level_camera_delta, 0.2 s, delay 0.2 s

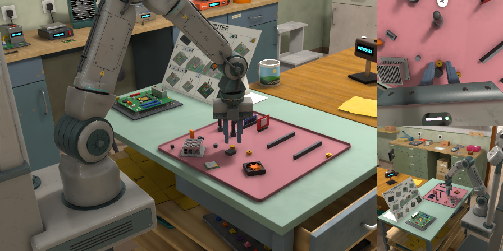R 97 588 1194, 0 100 1, 100 0 -5, 25. Base. Camera 626, -2 41 91, 100 6 0

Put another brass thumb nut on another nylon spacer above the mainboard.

R497506499499501499500 B500500500
